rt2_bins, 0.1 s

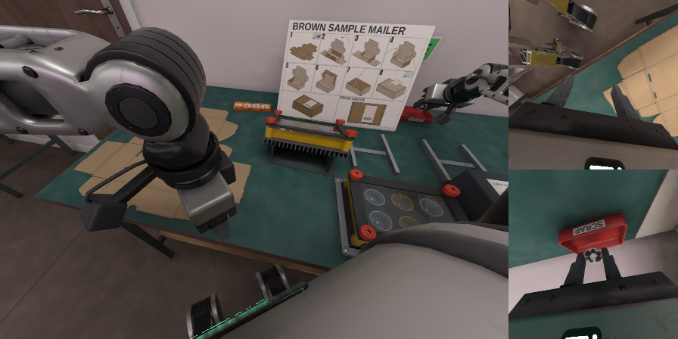R 402 -813 52, 54 -45 -71, 64 77 0, 31. L 254 -14 108, 0 -1 -100, 99 17 0, 70. Base. Head -23 50. Camera 111 -30 373, 59 -25 -77, -39 -92 0

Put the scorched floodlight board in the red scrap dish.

0 129 128 123 128 128 128 189 128 128 128 128 128 128 93 128 128 128 128 128
